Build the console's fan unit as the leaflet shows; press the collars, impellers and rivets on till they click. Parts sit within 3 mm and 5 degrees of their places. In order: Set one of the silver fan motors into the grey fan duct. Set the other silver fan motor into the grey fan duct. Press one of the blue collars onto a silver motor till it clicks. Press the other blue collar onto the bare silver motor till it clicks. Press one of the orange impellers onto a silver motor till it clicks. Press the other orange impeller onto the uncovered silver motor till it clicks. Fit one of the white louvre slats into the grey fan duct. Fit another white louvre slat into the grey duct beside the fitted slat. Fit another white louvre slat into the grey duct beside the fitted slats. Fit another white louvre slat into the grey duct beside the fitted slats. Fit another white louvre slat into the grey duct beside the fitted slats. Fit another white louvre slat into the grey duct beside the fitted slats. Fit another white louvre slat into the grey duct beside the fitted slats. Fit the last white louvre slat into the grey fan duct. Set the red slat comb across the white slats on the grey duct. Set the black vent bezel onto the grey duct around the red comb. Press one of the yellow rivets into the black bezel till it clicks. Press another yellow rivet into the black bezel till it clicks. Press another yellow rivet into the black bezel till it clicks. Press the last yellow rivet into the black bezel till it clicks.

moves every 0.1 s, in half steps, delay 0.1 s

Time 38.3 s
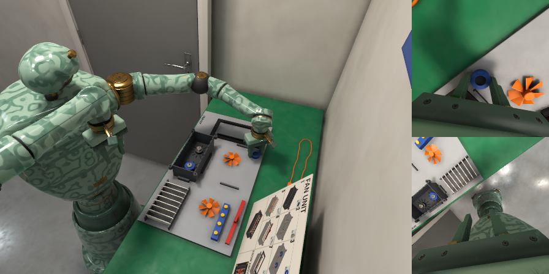C545 R427659389500600500432501426040e386606329 L553725447500600499405500469042e493655485

L494464501
L485442502500498500500
L473428502500496500500
L457430503500490500500
L439438504499484503500
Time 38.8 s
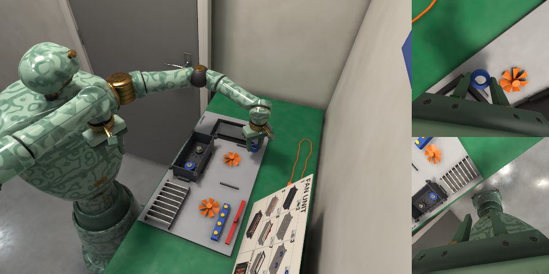C545 R427659389500600500432501426040e386606329 L549712448501600499406501467042e492650490

L422452506499478503500
L410464506499474503500
L398476509501472502500
L389486510501472502500
L386494509499470503500
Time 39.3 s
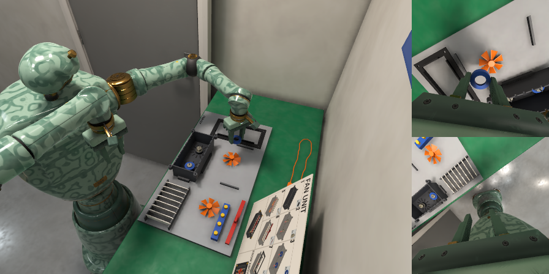C545 R427659389500600500432501426040e386606329 L527703450501600500415501448042e485647506

L383498508499470503500
L386502509499470503500
L389504510501472502500
L402514509501478502500
L422526506499486503500
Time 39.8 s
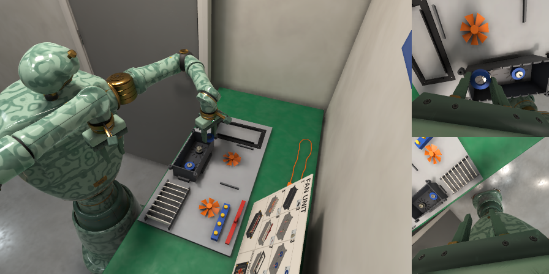C545 R427659389500600500432501426040e386606329 L498703452501600500431501428042e475648520

L453540503
L479550504
L494544501
L498532501
L500516500
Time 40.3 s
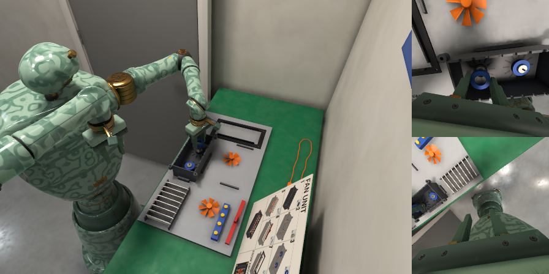C545 R427659389500600500432501426040e386606329 L490713453499600499434499425042e472650523

L500504500
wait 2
L497508499
L497518499
L497520499
L500516500
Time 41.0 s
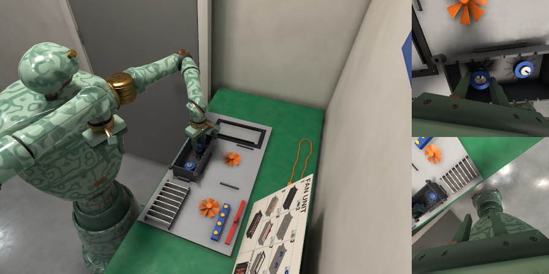C545 R427659389500600500432501426040e386606329 L490717453500600499434499425042e472650523

L500514500
L498512501
L497510499
L499508498
L500504500
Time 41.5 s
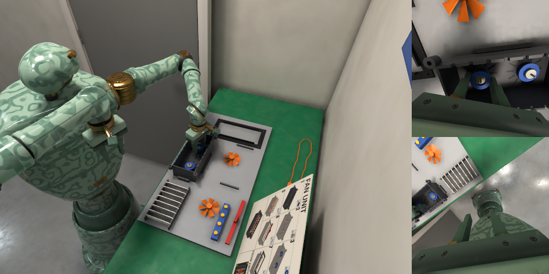C545 R427659389500600500432501426040e386606329 L490720453500600499434499425042e473651522

hold
hold
hold
L500504500
L500508500
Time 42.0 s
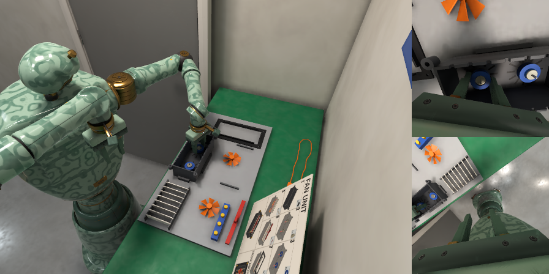C545 R427659389500600500432501426040e386606329 L490721453500600499434499425042e473651522

L498510501
L498508501
L498510501
L498516501
L498520501
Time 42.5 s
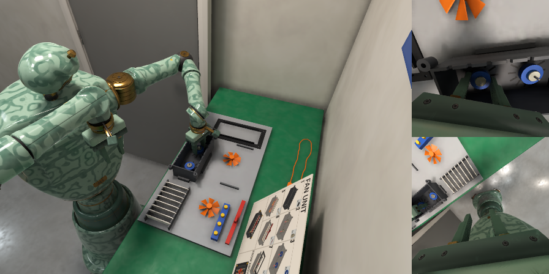C545 R427659389501600500432501426040e386606329 L490723453500600499434499425042e473651522

L498524501
L498524501
L498522501
L498518501
L498512501
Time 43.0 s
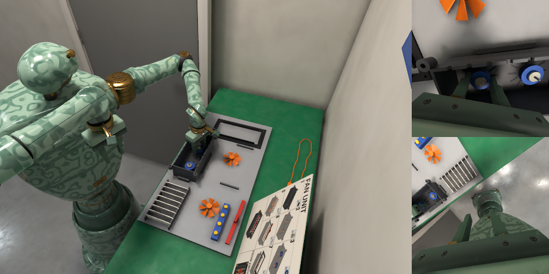C545 R427659389501600500432501426040e386606329 L490723453500600499434500425042e473651522

L498504501
L498498501
L498494501
L498490501
hold
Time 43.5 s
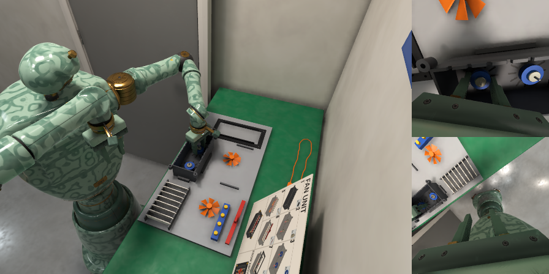C545 R427659389500600500432501426040e386606329 L490722453500600500434500425042e473651522

L499494498
hold
hold
L499500498
L498504501
L498504501
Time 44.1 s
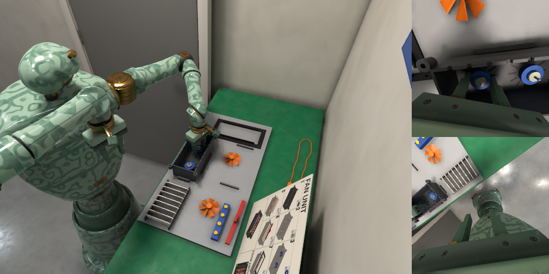C545 R427659389500600500432501426040e386606329 L490722453500600500434500425042e473651522

L498500501500500500512
hold
hold
L500500500
L500498500
L500482500
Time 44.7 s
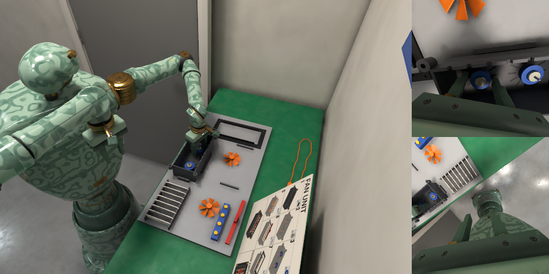C545 R427659389500600500432501426040e386606329 L490723453500600500434500425054e473651522

L499462498
L499438498
L499422498
L513426494
L531444490500500500484
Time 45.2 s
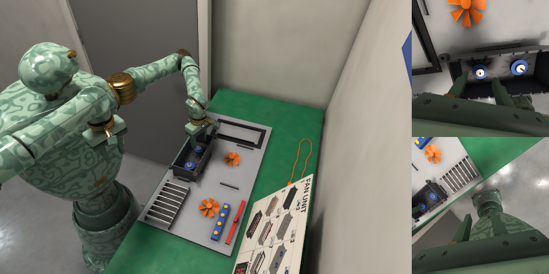C545 R427659389500600500432501426040e386606329 L490709453500600500433500425054e472650523

L563468480
L591488472e543490455
L605500468e546486446
L607508467e545488439
L593524471e538498444
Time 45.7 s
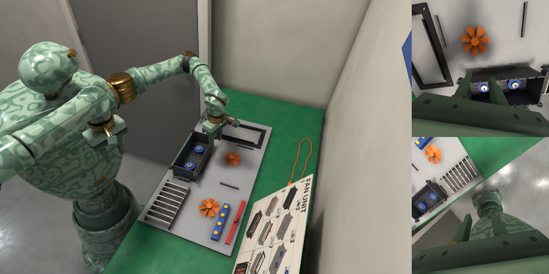C545 R427659389500600500432500426040e386606329 L510704446499600500434499425038e480647514

L579538475
L554552485
L534558491
L515550498
L504534500
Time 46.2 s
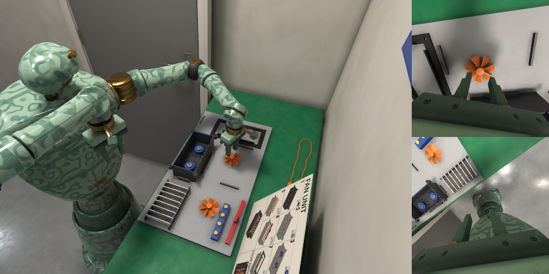C545 R427659389501600500432501426040e386606329 L526715441499600500434499425038e487649502

L500516500
L498506501
hold
hold
L500508500
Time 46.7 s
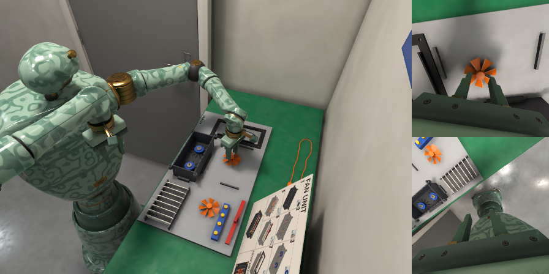C545 R427659389500600500432501426040e386606329 L526718441500600500434500425038e487650501

L498516501
L498518501
L498516501
L500510500
L500504500
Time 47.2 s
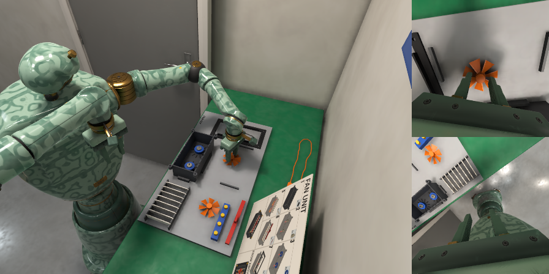C545 R427659389500600500432501426040e386606329 L526722441500600500434500425038e488651501

hold
L498500501500500500462
hold
hold
hold
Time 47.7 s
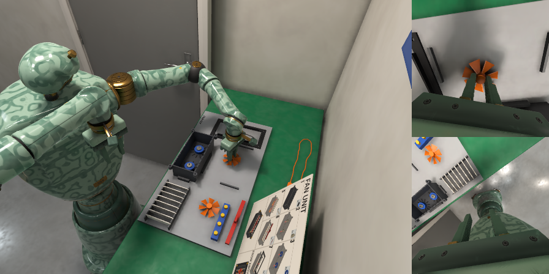C545 R427659389500600500432501426040e386606329 L526723442500600499434500425020e488652501

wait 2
L499484498
L497466499
L492444502
L484430505
L472424508
L458432512
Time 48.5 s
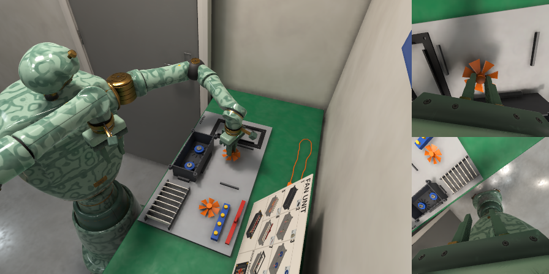C545 R427659389500600500432501426040e386606329 L524713442500600499434500425020e486649503

L442450517
L431464521
L419480524
L409492528
L407498529
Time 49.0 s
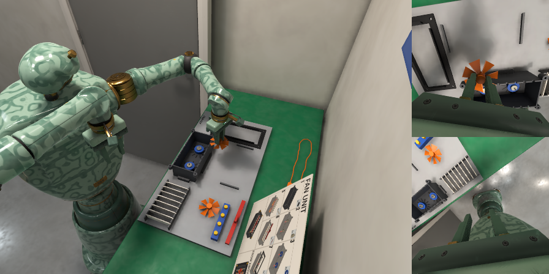C545 R427659389500600500432501426040e386606329 L509701447501600499433500425020e480647513

L415502526
L434510519
L455520514
L476534507
L490544504
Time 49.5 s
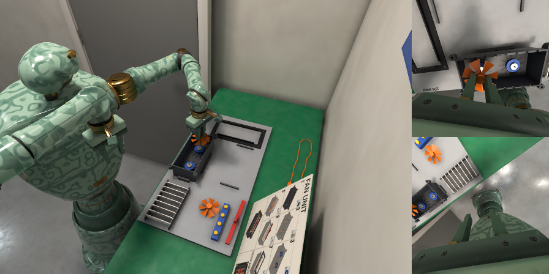C545 R427659389500600500432501426040e386606329 L491703453500600500433500425020e472649523

L498538501
L500526500
L500512500
hold
hold
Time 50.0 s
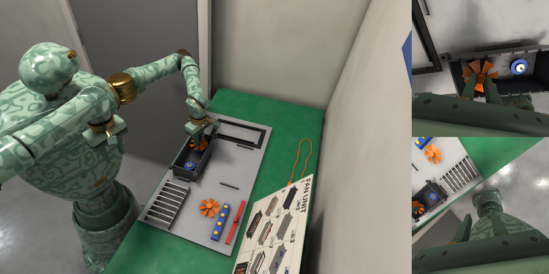C545 R427659389500600500432501426040e386606329 L490711453500600500434500425020e472650523

L498504501
L498508501
L498508501
L498506501
L498504501
